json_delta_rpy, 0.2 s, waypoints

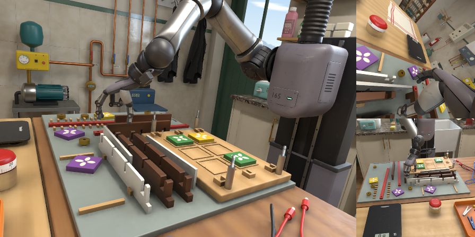R 583 -164 87, 1 -2 -100, 74 -67 2, 66, tips 13 0 104, 20 79 105, 6 79 105, -9 34 55. Base. Camera 786 424 261, -55 -80 -25, -84 54 12

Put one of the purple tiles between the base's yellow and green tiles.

{"arm": {"position": {"x": 76.4, "y": -74.5, "z": -4.0}, "rotation": {"roll": 0.0, "pitch": -0.2, "yaw": -13.9}, "thumb": {"thumb_x": 0.1, "thumb_y": 0.3, "thumb_z": -0.4}, "index": {"index_x": -0.6, "index_y": 0.2, "index_z": -0.2}, "middle": {"middle_x": -1.8, "middle_y": -0.4, "middle_z": 0.0}, "ring": {"ring_x": 0.0, "ring_y": 0.0, "ring_z": -0.1}}, "base": {"forward": 0.2, "left": 0.0, "turn_left": 0.0}}
